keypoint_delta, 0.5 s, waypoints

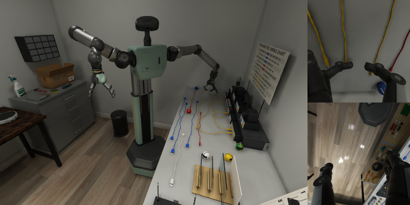R -348 397 880, 0 100 0, 100 0 10, 126, tips 0 -75 145, 23 74 147, 0 74 147, -23 74 147. L 640 710 1623, -13 99 4, -97 -14 21, 24, tips 0 22 129, 23 -103 129, 0 -20 131, -23 -103 129. Base. Camera 764, -1 46 89, 100 2 0

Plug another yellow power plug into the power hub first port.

R500500500500500500500500500m500500500r500500500 L531445501510504493521498495t500500501i500500500m500500500r500500500 B500500500
